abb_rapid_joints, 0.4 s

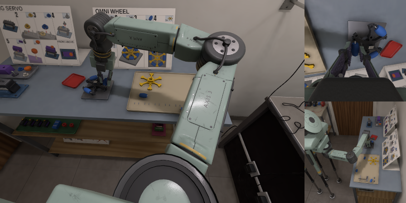R joints 20 107 -84 105 -73 78 74, 627 327 73, 4 24 -97, -21 95 22, 20. Torso joints 605. Base. Camera 230 16 488, 60 13 -79, 21 -98 0
MoveAbsJ [20.4,106.9,-83.7,105.4,-73.3,77.6,74.2], vmax, fine, tool0;
g_MoveTo 20.4;
Set_torso [605.5];
Set_base [0.0,0.0,0.0];

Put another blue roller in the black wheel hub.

MoveAbsJ [20.6,106.6,-84.3,106.2,-74.2,76.8,74.7], vmax, fine, tool0;
g_MoveTo 12.3;
Set_base [0.0,0.1,0.0];
